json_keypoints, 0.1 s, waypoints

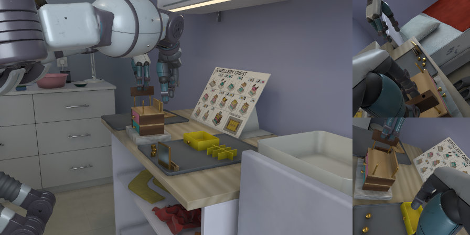R 660 -182 220, 2 5 -100, 36 93 5, 37, tips 21 18 153, 21 98 154, 8 55 92. L 583 143 207, 1 -6 -100, -25 97 -6, 8, tips 21 -43 153, 33 -71 155, 8 -72 154. Base. Camera 529 -1208 388, 15 96 -23, 99 -15 0
{"right": {"points": [658.4, -187.6, 340.3, 650.2, -208.8, 219.0, 670.7, -155.2, 221.9], "thumb": [21.3, 18.2, 153.3], "index": [21.4, 97.6, 154.3], "middle": [8.4, 54.5, 92.4]}, "left": {"points": [582.0, 150.4, 327.0, 579.8, 156.7, 206.4, 586.8, 129.5, 208.1], "thumb": [20.7, -42.8, 153.0], "index": [33.5, -70.6, 155.1], "middle": [8.3, -72.2, 154.1]}, "base": [0.0, 0.0, 0.000]}

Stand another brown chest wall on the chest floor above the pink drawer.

{"right": {"points": [657.8, -187.7, 340.1, 650.1, -208.3, 218.7, 670.3, -155.0, 221.8], "thumb": [21.3, 18.3, 153.3], "index": [21.3, 98.3, 154.3], "middle": [8.4, 54.1, 91.8]}, "left": {"points": [581.9, 150.3, 324.7, 580.9, 152.8, 204.3, 586.0, 133.5, 205.5], "thumb": [24.7, -65.8, 145.0], "index": [30.5, -55.6, 149.1], "middle": [7.7, -62.5, 149.9]}, "base": [0.5, -0.8, 0.001]}
